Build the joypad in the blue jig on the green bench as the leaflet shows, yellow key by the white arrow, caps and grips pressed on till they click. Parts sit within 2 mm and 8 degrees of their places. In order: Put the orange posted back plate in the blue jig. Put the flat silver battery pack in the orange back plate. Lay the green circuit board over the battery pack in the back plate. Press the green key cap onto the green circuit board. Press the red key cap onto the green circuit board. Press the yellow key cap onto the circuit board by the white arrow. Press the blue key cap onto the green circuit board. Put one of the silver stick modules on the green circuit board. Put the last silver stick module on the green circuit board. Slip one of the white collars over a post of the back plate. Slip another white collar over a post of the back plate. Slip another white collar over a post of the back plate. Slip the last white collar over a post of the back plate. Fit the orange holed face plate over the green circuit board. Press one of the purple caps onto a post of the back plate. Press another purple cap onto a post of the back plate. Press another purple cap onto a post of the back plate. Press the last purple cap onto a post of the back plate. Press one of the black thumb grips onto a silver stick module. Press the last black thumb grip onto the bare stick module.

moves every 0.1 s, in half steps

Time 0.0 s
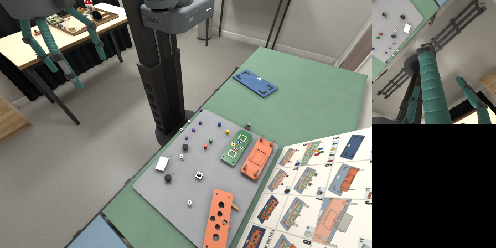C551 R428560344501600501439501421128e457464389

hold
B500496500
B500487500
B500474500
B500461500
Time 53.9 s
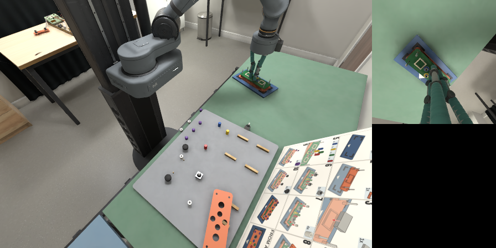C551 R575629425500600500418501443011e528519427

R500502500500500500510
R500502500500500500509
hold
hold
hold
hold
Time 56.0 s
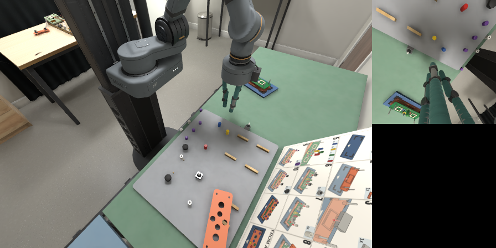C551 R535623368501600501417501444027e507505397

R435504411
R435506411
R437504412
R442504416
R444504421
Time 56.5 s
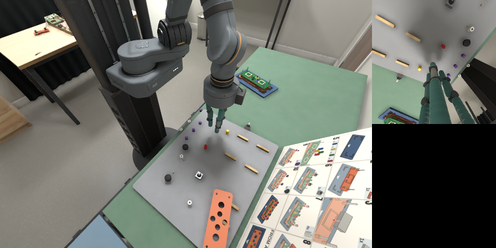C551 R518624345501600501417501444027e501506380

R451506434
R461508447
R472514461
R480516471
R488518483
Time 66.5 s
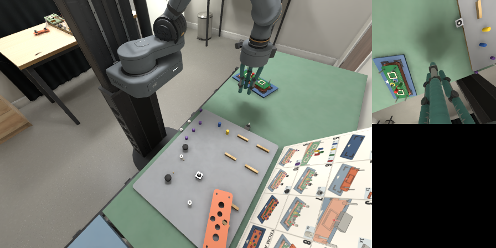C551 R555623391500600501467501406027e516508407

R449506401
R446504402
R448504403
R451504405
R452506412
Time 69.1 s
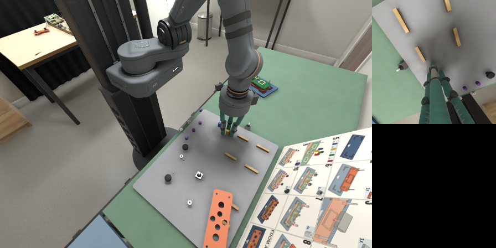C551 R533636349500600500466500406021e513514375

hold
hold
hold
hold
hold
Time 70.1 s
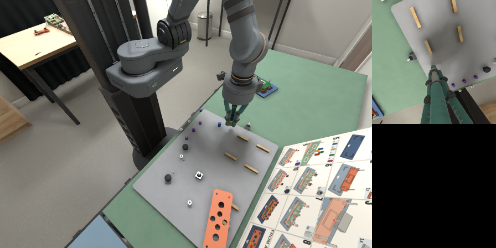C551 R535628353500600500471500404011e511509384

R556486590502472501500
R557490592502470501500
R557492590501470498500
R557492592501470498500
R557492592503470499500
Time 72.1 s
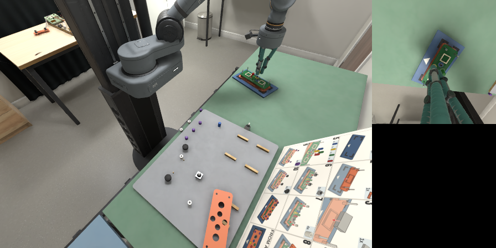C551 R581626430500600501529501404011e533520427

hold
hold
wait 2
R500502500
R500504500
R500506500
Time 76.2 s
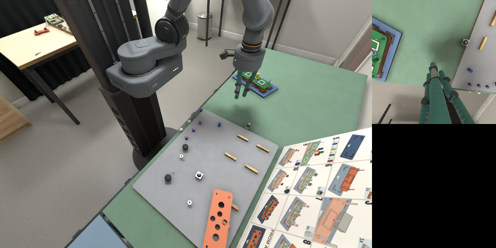C551 R547623386501600501528501404026e513505403

R433504416498502504500
R437506418
R439508423
R449508435
R458508448e487506470
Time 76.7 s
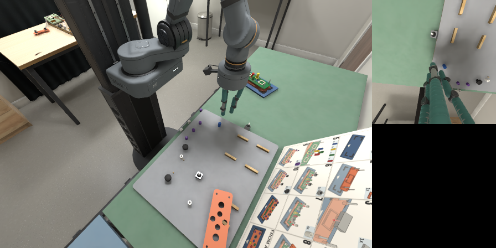C551 R531625365500600501528501404026e506504389

R469512462
R479516475
R487520485
R494520493
R498512499
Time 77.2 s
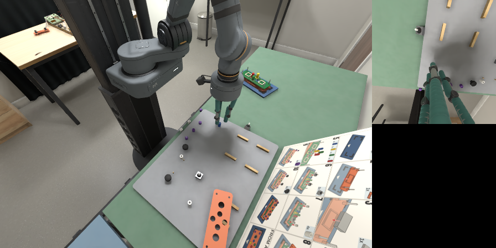C551 R526629359500600501528501404026e506506383

hold
hold
R500502500
hold
hold
hold
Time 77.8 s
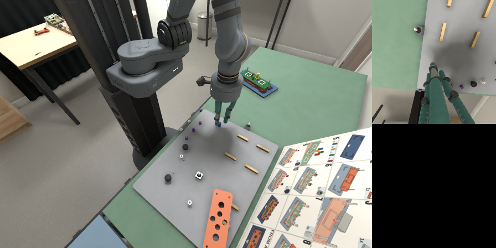C551 R526630359499600501528501404026e507506383

R500516500
R500530500
R500532500
R500524500
hold
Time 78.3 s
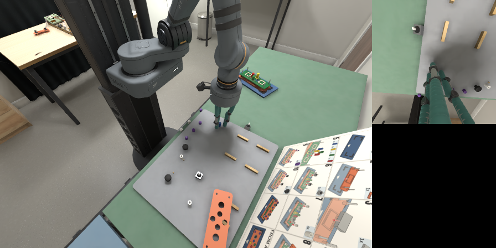C551 R526636359499600501528501404026e510510379

R500502500
hold
R500500500500500500480
hold
hold
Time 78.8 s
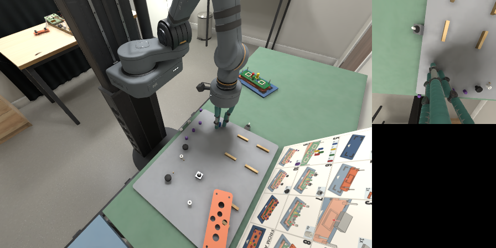C551 R526636359499600501528501404023e510510379

hold
hold
hold
hold
hold
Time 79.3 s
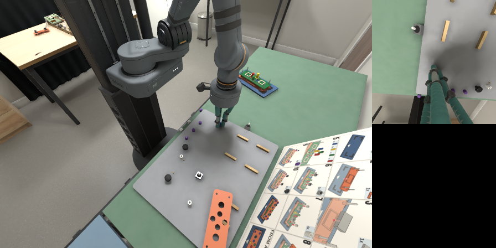C551 R526636359499600501528501404012e510510379

R500478500
R506456507500498500500
R526452530500492500500
R547462555502486501500
R563474573502482501500
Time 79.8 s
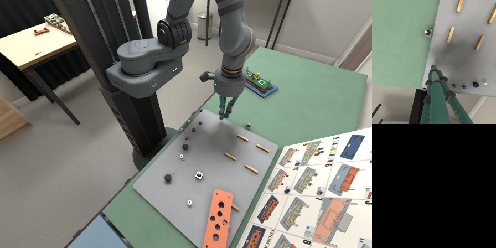C551 R531627365499600500533501405012e508505388

R570484583500480500500
R572490584501480498500
R572490584501480498500
R572490584501480498500
R572490584501480498500
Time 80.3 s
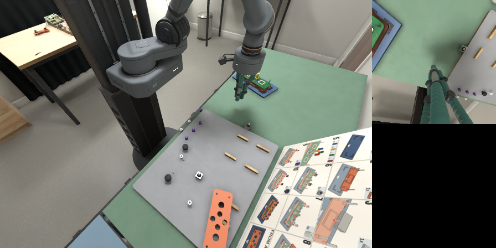C551 R548624384499600500548500412012e515506404

R570490583502484496500
R570492583503490497500
R570492583503494499500
R570492583
R565492574
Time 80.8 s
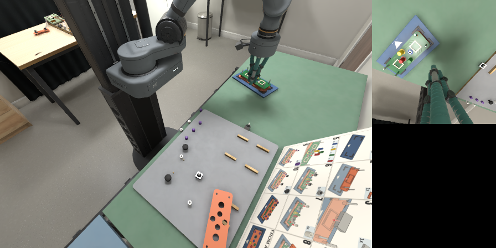C551 R568621409499600500557501418012e524511415

R558494566e526524539
R546500552
R534506540
R523514526
R517520516
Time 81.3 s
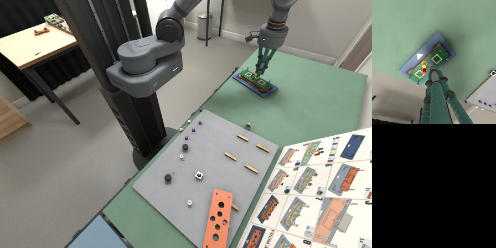C551 R579622422499600500557501418012e531517423

R509524509
R503522503
R500514500
hold
hold
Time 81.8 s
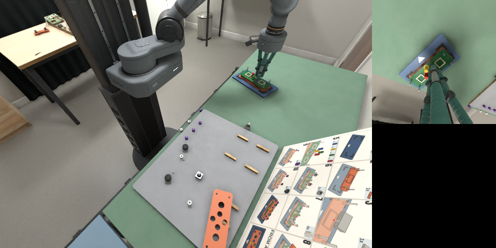C551 R581626423500600501557501418012e533519423

hold
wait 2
R500504500
R500506500
R500508500
R500508500
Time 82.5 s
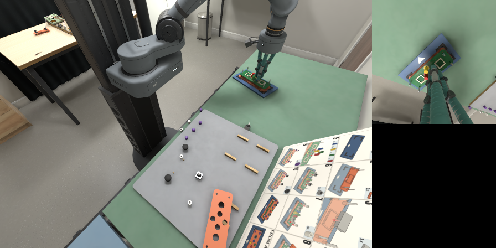C551 R581628423499600501557501418012e533519423

R500510500
R500510500
R500510500
R500510500
R500514500
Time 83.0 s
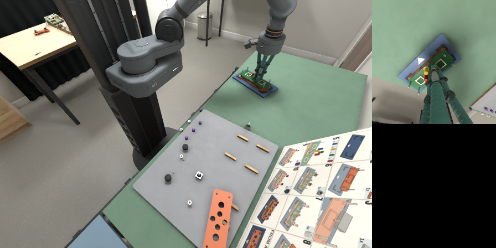C551 R581629424500600501557501418012e534520423

R500512500500500500500
R500508500
R500504500
R500500500
R500498500
hold
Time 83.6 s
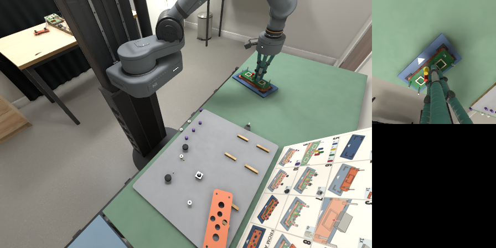C551 R581629424500600501557501418012e534520423

hold
hold
R500500500500500500510
R500500500500500500508
hold
hold
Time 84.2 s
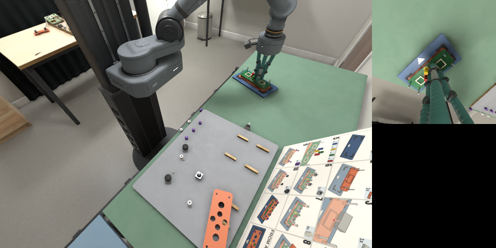C551 R581629424500600501557501418020e534520423

hold
hold
R498476499
R493454490
R476456462500498500500
R456472433500496500522
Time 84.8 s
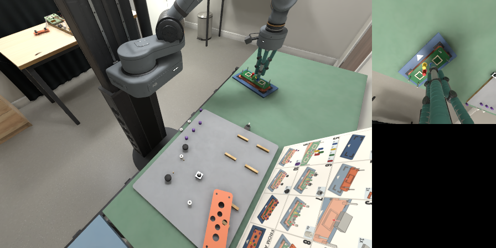C551 R578622420500600500558500418020e529515421

R445486413500496500500
R441496409499496502500
R437500407499494502500
R437502407499494502500e469484453
R438502405499496502500e471488454
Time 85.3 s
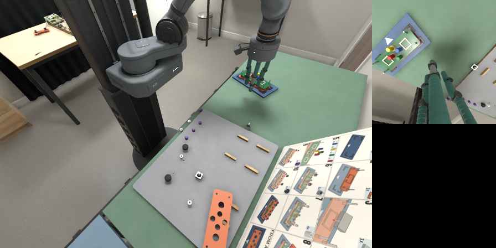C551 R563621396501600501562500421042e520508408

R437502407499496502500
R438502405499494502500
R438502405
R439502408498496504500
R437502407498494504500
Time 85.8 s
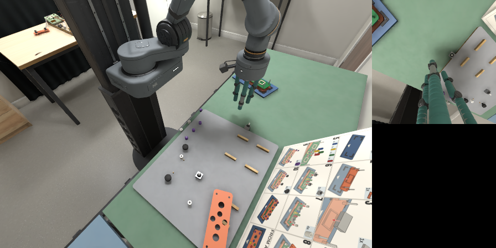C551 R546621371501600501565500424042e512505394

R438502405499494502500
R438502405
R438502405499498502500
R437502407
R438502405
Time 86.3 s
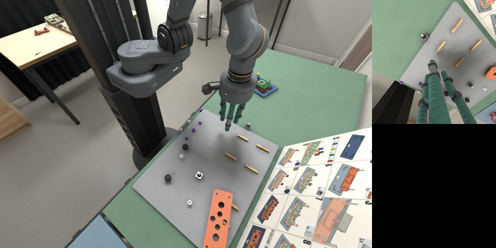C551 R531622348500600501568501426042e505504376

R437502407e474510442
R437502407
R439502408
R441502409
R443504414
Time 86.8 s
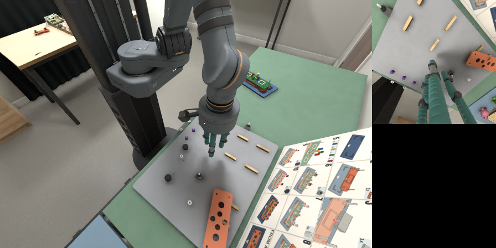C551 R513622321500600502568501426042e498507359

R452504427
R461508442
R472512456
R479514468
R489518482
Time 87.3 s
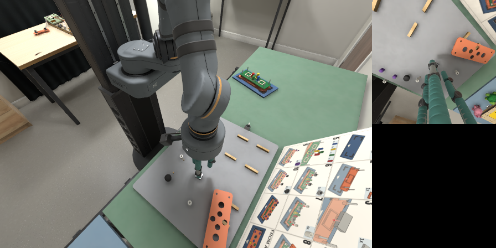C551 R504624307500600502568501426042e493511347

R495520491
R499514497
hold
hold
hold
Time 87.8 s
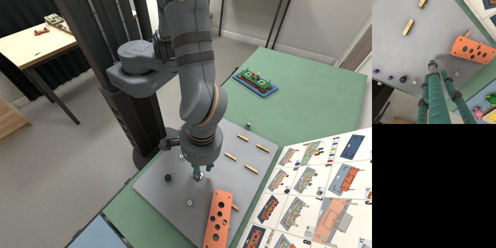C551 R503628305500600501568501426042e493512345

hold
R498520499
R498540499
R501544498
R501532498500498500500
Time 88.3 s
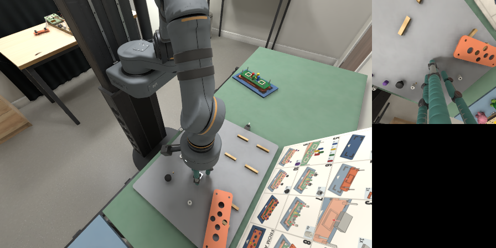C551 R503635305500600501568501426042e493516341

R500516500
hold
hold
R500500500500500500474
R500500500
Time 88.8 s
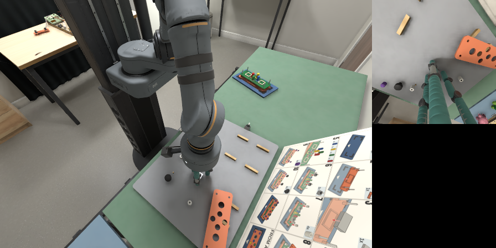C551 R503636305500600501568501427037e494517340

hold
hold
hold
hold
hold
hold
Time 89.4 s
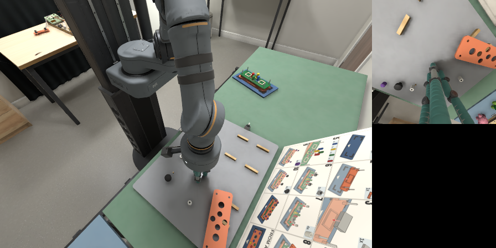C551 R503636305500600501568501427023e494517340

R501476503500500500490
R507452510500502500500
R521452540500506500500
R537466572500510500500
R550480591499514502500
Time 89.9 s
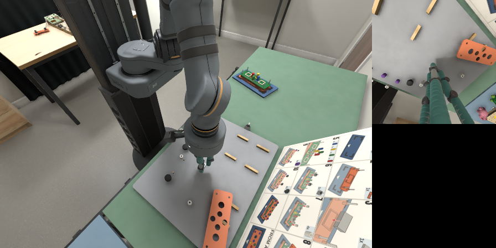C551 R507627313500600500565500424023e495510351

R555488600502516501500e532484583
R555494600502516501500
R553494599502516501500
R555496600502514501500
R555496600503514499500
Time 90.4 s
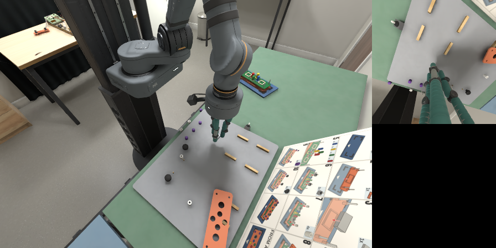C551 R521625339499600500553501415023e503506372

R554494602501516498500
R554494602501516498500
R556494603500516500500
R555494600502514501500
R557494601503514499500
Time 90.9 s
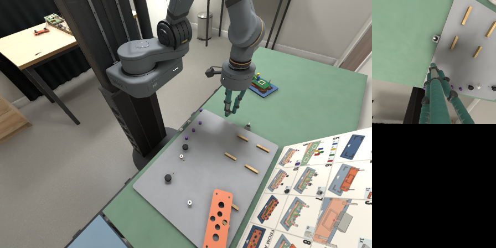C551 R536623367499600500540500408023e508504392

R555496600501514498500
R554496602501512498500
R554494602
R556494603503502499500
R557494601
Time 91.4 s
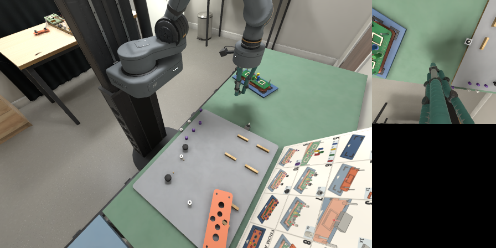C551 R550622394499600500532500405023e514505409

R555494600
R555494600
R553494599
R552496597e521522556
R547498585
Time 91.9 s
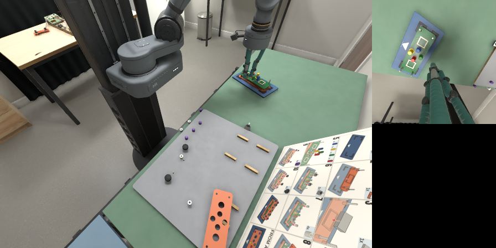C551 R565620421499600500532500405023e520510424

R541500574
R531504556
R522512539
R513520524
R509528513
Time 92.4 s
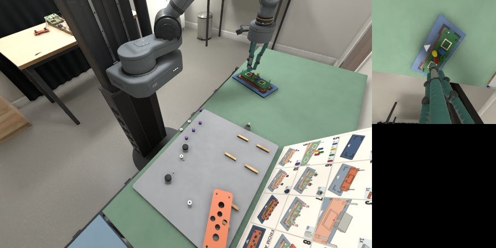C551 R572623435499600500532500405023e525515431

R504530506
R501524503501500498500
R498514499
hold
hold
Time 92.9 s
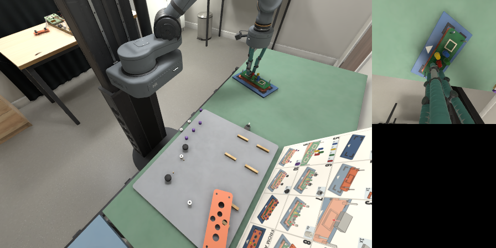C551 R573628436500600500532500405023e527517432

hold
hold
R501502498501500494500
R501504498502500486500
R498504499502500486500
R497504501502500492500
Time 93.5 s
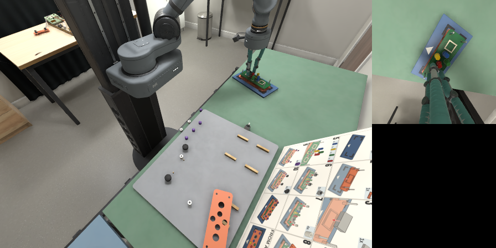C551 R573629435507600502532499405023e524515432

R498506499
R496504500
R496502500498498504500
R500502500497492512500
R503506499498496514500
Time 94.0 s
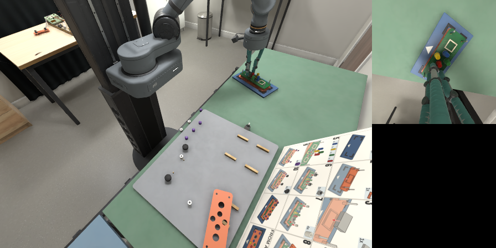C551 R572629436505600501535499406023e526516432

R504506500499512511500
R502502501500516504500
R500500500500502500500
R498502499500494500500
hold
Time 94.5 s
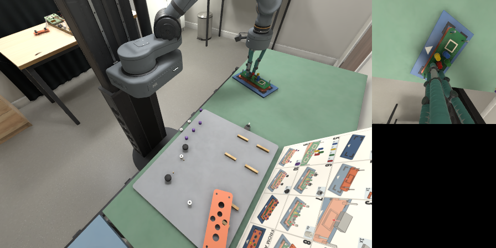C551 R573630436500600500532500405023e528518432

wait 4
R500500500
hold
R500500500500500500510
R500500500500500500509
hold
hold
hold
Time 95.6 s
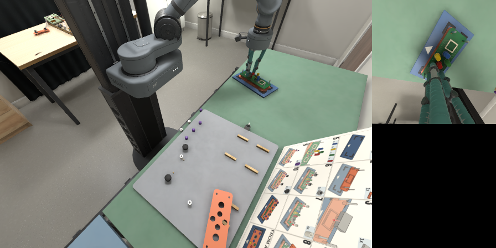C551 R573630436500600500532500405028e528518432

hold
hold
hold
R500476500
R499452493499500502500
